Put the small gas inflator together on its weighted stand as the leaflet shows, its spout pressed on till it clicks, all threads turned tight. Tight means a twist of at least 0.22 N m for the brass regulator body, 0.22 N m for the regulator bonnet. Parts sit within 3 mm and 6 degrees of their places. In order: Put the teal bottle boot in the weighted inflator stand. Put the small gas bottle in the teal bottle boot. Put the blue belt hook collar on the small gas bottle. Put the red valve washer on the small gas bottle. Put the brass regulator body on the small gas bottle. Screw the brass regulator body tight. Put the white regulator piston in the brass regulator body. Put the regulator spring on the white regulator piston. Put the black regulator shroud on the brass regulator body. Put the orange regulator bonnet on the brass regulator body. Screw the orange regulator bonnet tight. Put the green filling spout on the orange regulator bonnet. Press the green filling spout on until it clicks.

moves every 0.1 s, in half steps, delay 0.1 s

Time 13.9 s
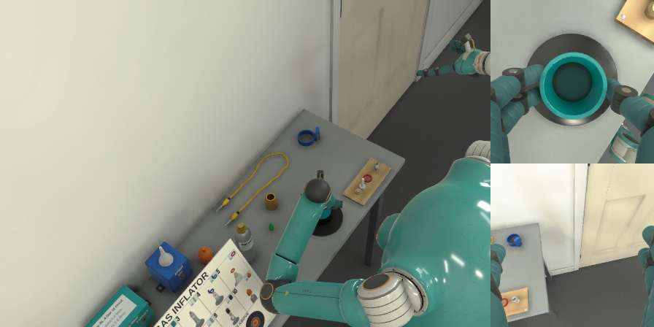C553 R606812566445550567577497564126t500425646i512574647m488574647e682843520 L514891497507591540598500482053t500537646i512467647m488467647e479862411

L500512500
L500512500
L500510500
L500512500
L500512500
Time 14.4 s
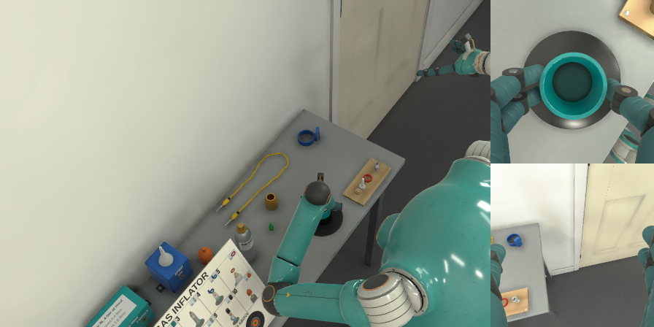C553 R606812566445550567577497564126t500425646i512574647m488574647e682843520 L514894497507591540598500482053t500537646i512467647m488467647e480864410

L500512500
hold
L500500500
hold
hold
hold
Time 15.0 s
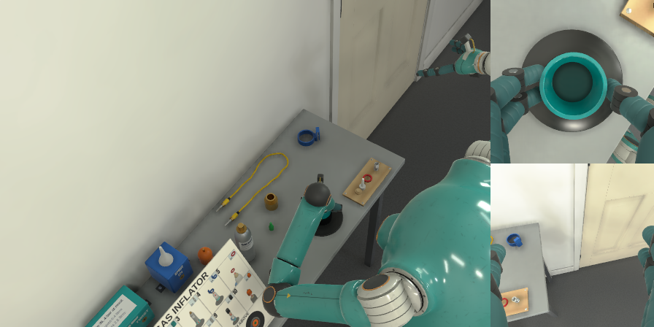C553 R606812566445550567577497564126t500425646i512574647m488574647e682843520 L514895497507591541598500482053t500537646i512467647m488467647e480864409

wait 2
L499500498t500492498i500506499m500506499
Lt500496500i500503500m500503500
Lt500501500i500499500m500499500
L500498500t500502500i500498500m500498500
L499484494t500503500i500497500m500497500
L496468486t500504500i500496500m500496500
L490464480500494500500t500509500i500489500m500489500
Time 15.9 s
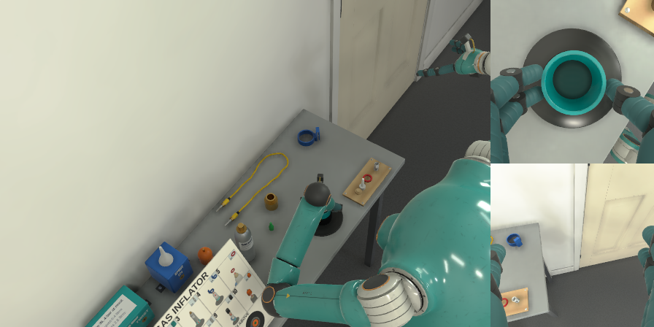C553 R606813566445550567577497564126t500425646i512574647m488574647e682843520 L513893496507591540598500482058t500540646i512464647m488465647e480864409

L482466478498488501500t500507500m500489500
L469466477497478499500
L456464471494468499500
L435462460493452500500
L417456453494436501500e457444468
